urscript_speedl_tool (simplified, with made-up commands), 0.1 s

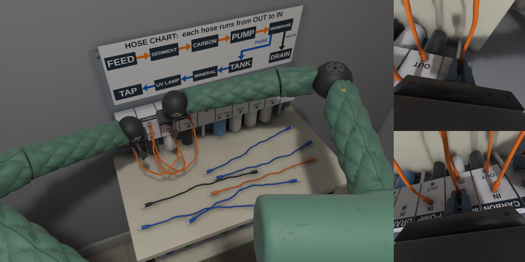R -128 835 875, -18 86 47, -94 0 -35, 11. L -278 896 819, -17 87 47, -94 0 -35, 11. Camera 1827, -2 71 70, 100 3 0

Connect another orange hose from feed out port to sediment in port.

right: speedl(in_tool([0.001, 0.000, -0.002, 0.00, 0.00, 0.00]), a=5)
right: rq_move(202)
left: speedl(in_tool([0.001, 0.001, -0.002, 0.00, 0.00, 0.00]), a=5)
left: rq_move(202)
